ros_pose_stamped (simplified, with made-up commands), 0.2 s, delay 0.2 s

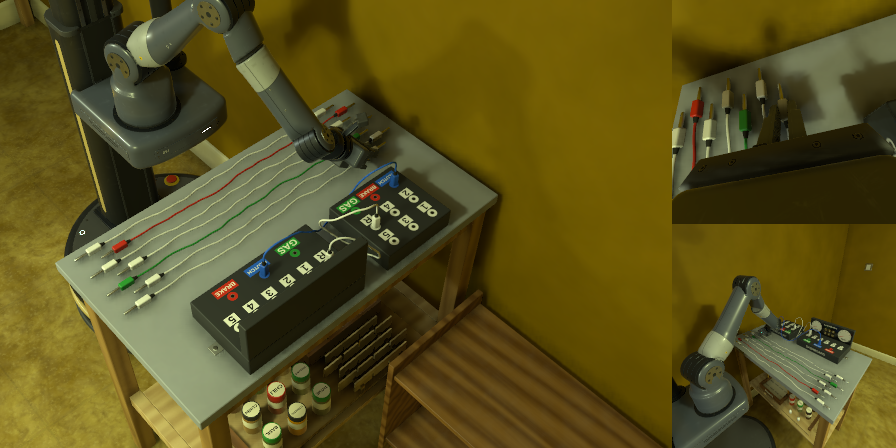R 534 297 815, -1 79 -61, 100 1 0, 13. Base. Camera 1470 -730 2144, -47 46 -75, 68 73 2
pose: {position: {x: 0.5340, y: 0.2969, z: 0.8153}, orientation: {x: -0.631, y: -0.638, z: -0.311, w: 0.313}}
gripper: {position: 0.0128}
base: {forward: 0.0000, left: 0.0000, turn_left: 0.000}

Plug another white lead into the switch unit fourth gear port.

pose: {position: {x: 0.5339, y: 0.2888, z: 0.8805}, orientation: {x: -0.609, y: -0.689, z: -0.291, w: 0.264}}
gripper: {position: 0.0000}
base: {forward: -0.0001, left: -0.0001, turn_left: 0.000}
